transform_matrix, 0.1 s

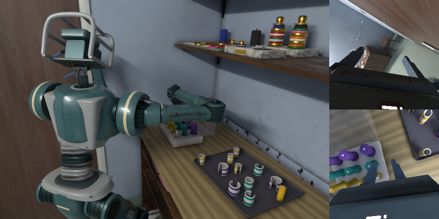R 432 -350 160, 24 -35 -90, -82 -57 0, 41. L 243 330 451, -49 75 -44, 45 -22 -87, 110. Base. Camera -659 -573 667, 88 30 -36, 32 -95 1
right matrix: 0.511 -0.825 0.242 0.432 -0.747 -0.566 -0.350 -0.350 0.426 -0.002 -0.905 0.160; gripper: 0.041
left matrix: 0.747 0.452 -0.488 0.243 0.622 -0.215 0.753 0.330 0.235 -0.866 -0.442 0.451; gripper: 0.110
base: 0.000 0.000 0.000

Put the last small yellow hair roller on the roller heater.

right matrix: 0.470 -0.854 0.224 0.403 -0.773 -0.521 -0.362 -0.398 0.426 -0.003 -0.905 0.160
left matrix: 0.747 0.452 -0.487 0.243 0.621 -0.215 0.753 0.330 0.235 -0.866 -0.442 0.451
